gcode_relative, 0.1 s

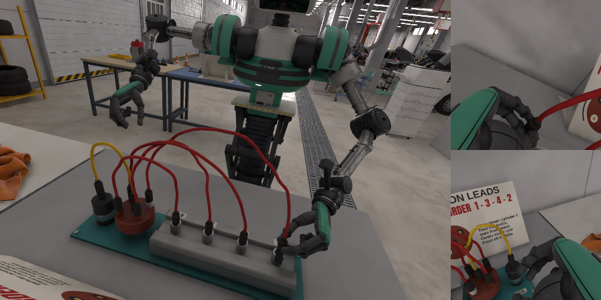R 487 -335 256, 40 53 -75, 80 -61 0, 25, tips 15 27 124, 24 67 126, 6 67 125, -10 40 66, -21 39 60. L 627 151 119, 41 -79 -46, -89 -46 -1, 1, tips 21 -43 122, 24 -70 127, 5 -48 120, -10 -43 56, -22 -42 51. Base. Camera 992 69 523, -86 -19 -48, -28 95 11

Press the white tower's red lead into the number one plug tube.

T1 G91 G1 X0.0 Y0.0 Z0.0 A0.0 B0.0 C0.0 S24.7
T2 G91 G1 X-0.2 Y0.0 Z1.7 A0.0 B0.0 C0.0 S0.0
T2 M100 (thumb) -0.1 0.9 1.2
T2 M100 (index) -0.1 0.1 0.9
